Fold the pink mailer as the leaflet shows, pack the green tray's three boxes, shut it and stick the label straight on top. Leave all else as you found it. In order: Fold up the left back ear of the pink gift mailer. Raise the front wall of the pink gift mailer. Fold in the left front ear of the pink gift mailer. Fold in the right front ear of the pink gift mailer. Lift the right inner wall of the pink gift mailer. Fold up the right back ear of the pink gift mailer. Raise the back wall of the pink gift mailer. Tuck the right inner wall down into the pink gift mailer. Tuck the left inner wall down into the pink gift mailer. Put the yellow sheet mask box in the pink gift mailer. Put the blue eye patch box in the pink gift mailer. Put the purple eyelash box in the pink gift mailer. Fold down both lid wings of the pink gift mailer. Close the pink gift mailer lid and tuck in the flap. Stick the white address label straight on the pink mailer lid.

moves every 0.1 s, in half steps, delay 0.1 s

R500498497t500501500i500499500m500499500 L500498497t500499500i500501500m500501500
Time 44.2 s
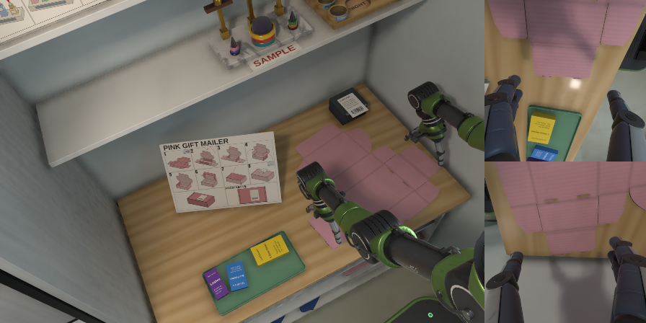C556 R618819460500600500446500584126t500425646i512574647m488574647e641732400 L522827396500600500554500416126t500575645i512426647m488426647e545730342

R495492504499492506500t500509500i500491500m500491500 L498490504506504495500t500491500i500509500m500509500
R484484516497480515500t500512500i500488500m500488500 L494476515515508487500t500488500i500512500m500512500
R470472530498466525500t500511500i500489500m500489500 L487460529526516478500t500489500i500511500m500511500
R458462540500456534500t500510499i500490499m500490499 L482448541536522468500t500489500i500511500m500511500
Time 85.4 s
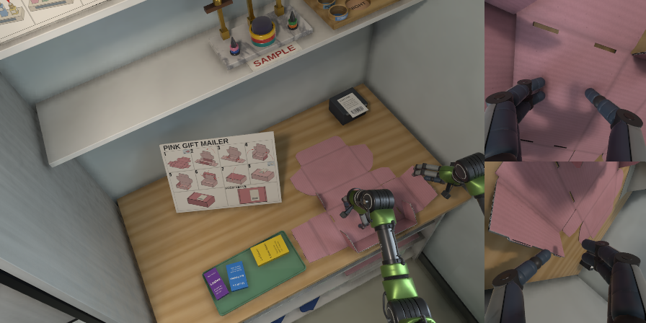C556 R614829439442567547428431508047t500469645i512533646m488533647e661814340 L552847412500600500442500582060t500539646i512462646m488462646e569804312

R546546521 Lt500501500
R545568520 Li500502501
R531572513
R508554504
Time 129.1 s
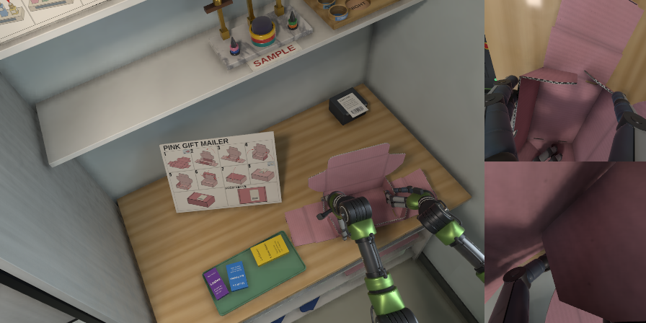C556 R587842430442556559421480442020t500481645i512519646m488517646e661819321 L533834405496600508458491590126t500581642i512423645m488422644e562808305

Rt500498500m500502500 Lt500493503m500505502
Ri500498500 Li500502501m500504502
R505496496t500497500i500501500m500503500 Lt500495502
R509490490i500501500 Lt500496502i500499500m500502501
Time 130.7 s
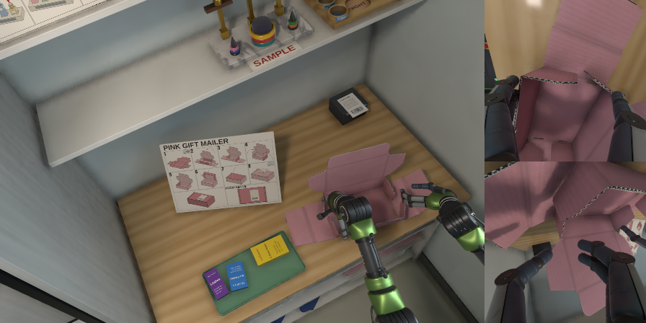C556 R597821420443553563420483442038t500472645i512527646m488527646e667821314 L533834405496600508458491590126t500580643i512424645m488423645e562808305

hold
R525506518495516512500
R550510539486534527500
R582518564479556546500
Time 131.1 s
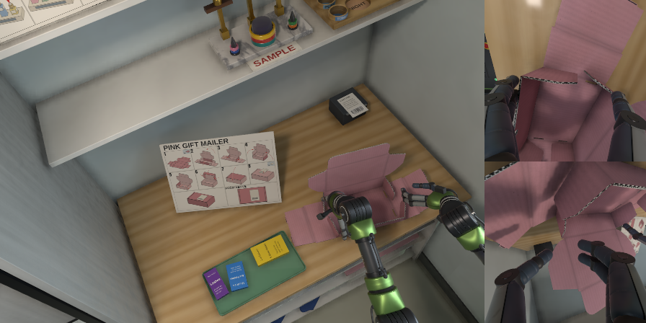C556 R599821421444552565419479446038t500472645i512527646m488527646e667821314 L533834405496600508458491590126t500580643i512424645m488423645e562808305

R598522580475572560500
R596530581469578570500
R579532573466578578500
R539534553460568583500
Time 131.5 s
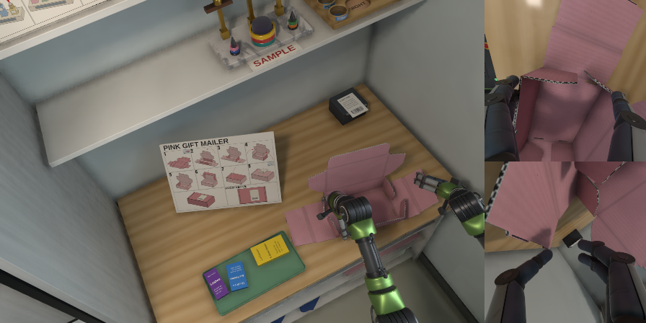C556 R614825435455544578419444485038t500472645i512527646m488527646e666820318 L533834405496600508458491590126t500580643i512424645m488423645e562808305

R505532535457558585500
R484524518464542572500
R481516508473526551500
R484508503486512530500
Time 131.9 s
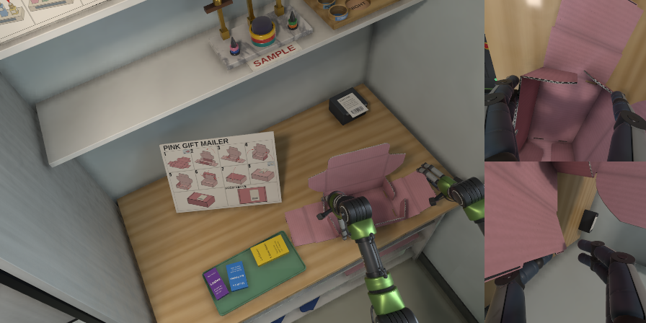C556 R616830441461543581454414524038t500472645i512527646m488527646e664819325 L533834405496600508458491590126t500580643i512424645m488423645e562808305

R493502501493506514500
R497500500
R499498498498500501500
R499500498
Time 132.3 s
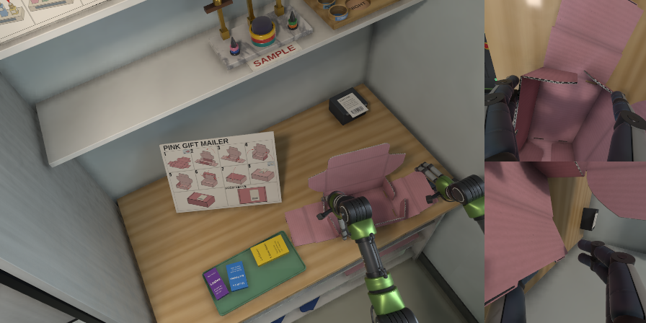C556 R615831441460543581464412530038t500472645i512527646m488527646e664819327 L533834405496600508458491590126t500580643i512424645m488423645e562808305

hold
hold
hold
R497492500495512512500
R494486499485524526500
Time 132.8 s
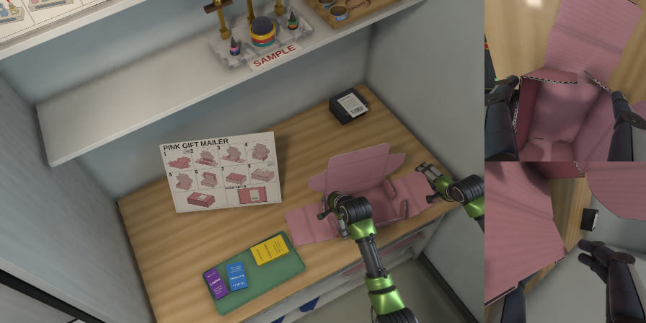C556 R615831441460544581464412530038t500472645i512527646m488527646e664818327 L533834405496600508458491590126t500580643i512424645m488423645e562808305

R488478502473538543500
R486474502467548554500
R484472503461554559500
R482472500456558557500
